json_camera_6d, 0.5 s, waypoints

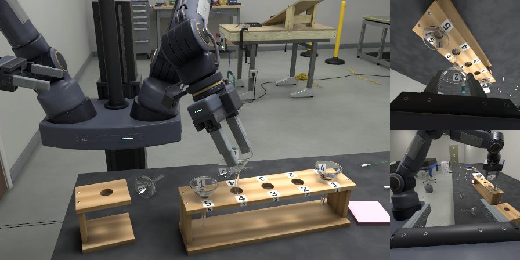R -342 -121 842, 97 17 18, 10 37 -92, 110. L 81 43 664, 44 89 11, 50 -34 80, 53. Camera 485, -1 -92 -40
{"right": {"position": [-0.342, -0.121, 0.842], "rotation": [0.220, -0.913, -0.343, 0.102, 0.372, -0.923], "gripper": 0.110}, "left": {"position": [0.081, 0.043, 0.664], "rotation": [-0.748, 0.298, 0.593, 0.495, -0.344, 0.798], "gripper": 0.053}}

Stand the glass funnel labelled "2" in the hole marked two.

{"right": {"position": [-0.342, -0.121, 0.842], "rotation": [0.221, -0.913, -0.343, 0.102, 0.371, -0.923], "gripper": 0.110}, "left": {"position": [0.129, -0.012, 0.653], "rotation": [-0.747, 0.300, 0.593, 0.495, -0.344, 0.798], "gripper": 0.048}}
